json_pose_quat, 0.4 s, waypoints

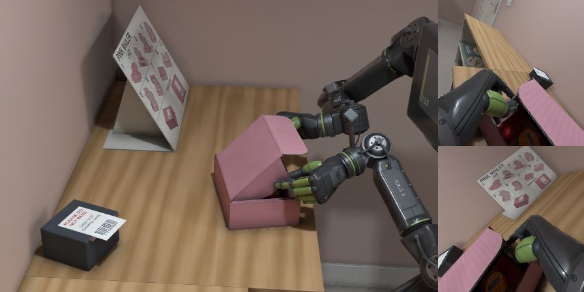R 456 -122 109, 86 38 -35, 40 -92 0, 0, tips 15 39 124, 17 53 126, 6 44 63, -10 43 56, -22 42 51. L 456 70 105, 86 -35 -36, -38 -93 -1, 0, tips 17 -38 124, 16 -53 125, 6 -45 63, -10 -43 56, -22 -42 51. Base. Camera 783 1279 872, -14 -87 -48, -99 14 3
{"right": {"position": [0.456, -0.122, 0.109], "rotation": [0.117, -0.805, -0.169, -0.556], "gripper": 0.000, "thumb": [0.015, 0.039, 0.124], "index": [0.017, 0.053, 0.126], "middle": [0.006, 0.044, 0.063], "ring": [-0.010, 0.043, 0.056], "little": [-0.022, 0.042, 0.051]}, "left": {"position": [0.456, 0.070, 0.105], "rotation": [0.105, 0.809, -0.162, 0.555], "gripper": 0.000, "thumb": [0.017, -0.038, 0.124], "index": [0.016, -0.053, 0.125], "middle": [0.006, -0.045, 0.063], "ring": [-0.010, -0.043, 0.056], "little": [-0.022, -0.042, 0.051]}, "base": [0.000, 0.000, 0.000]}

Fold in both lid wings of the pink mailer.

{"right": {"position": [0.456, -0.119, 0.104], "rotation": [0.123, -0.807, -0.176, -0.549], "thumb": [0.019, 0.055, 0.118], "index": [0.020, 0.035, 0.118], "middle": [0.006, 0.045, 0.063]}, "left": {"position": [0.455, 0.067, 0.099], "rotation": [0.110, 0.812, -0.169, 0.548], "thumb": [0.017, -0.056, 0.117], "index": [0.020, -0.034, 0.117], "little": [-0.021, -0.041, 0.051]}}
